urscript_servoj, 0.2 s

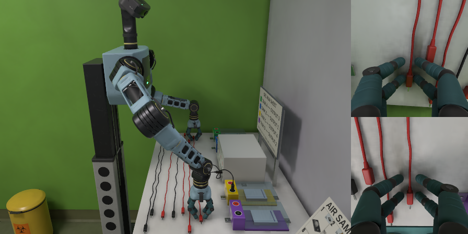R joints 55 60 -109 90 65 -43 42, 358 -342 15, 0 0 -100, 100 3 0, 20, tips 19 -18 131, 19 18 131, -19 18 131, -19 -18 131. L joints -12 30 0 88 30 -77 5, 339 395 15, 0 1 -100, -99 -10 0, 15, tips 19 16 131, 19 -15 131, -19 -15 131, -19 15 131. Torso joints 857. Base. Camera 323 -1250 763, -6 94 -34, 100 5 -2
servoj([0.9638, 1.0480, -1.8990, 1.5681, 1.1411, -0.7487, 0.7371]) # right
rq_move(210) # right
set_thumb([0.019, -0.018, 0.131]) # right
set_index([0.019, 0.018, 0.131]) # right
set_middle([-0.019, 0.018, 0.131]) # right
set_ring([-0.019, -0.018, 0.131]) # right
servoj([-0.2093, 0.5299, 0.0045, 1.5435, 0.5284, -1.3409, 0.0855]) # left
rq_move(221) # left
set_thumb([0.019, 0.016, 0.131]) # left
set_index([0.019, -0.015, 0.131]) # left
set_middle([-0.019, -0.015, 0.131]) # left
set_ring([-0.019, 0.015, 0.131]) # left
set_torso([0.857])
set_base([0.000, 0.000, 0.0000])

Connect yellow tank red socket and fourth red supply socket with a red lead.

servoj([0.9640, 1.0452, -1.8984, 1.5637, 1.1429, -0.7491, 0.7352]) # right
rq_move(235) # right
set_thumb([0.019, -0.012, 0.131]) # right
set_index([0.019, 0.013, 0.131]) # right
set_middle([-0.019, 0.013, 0.131]) # right
set_ring([-0.019, -0.013, 0.131]) # right
servoj([-0.2065, 0.5283, 0.0017, 1.5380, 0.5262, -1.3384, 0.0853]) # left
rq_move(241) # left
set_thumb([0.019, 0.011, 0.131]) # left
set_index([0.019, -0.011, 0.131]) # left
set_middle([-0.019, -0.010, 0.131]) # left
set_ring([-0.019, 0.010, 0.131]) # left
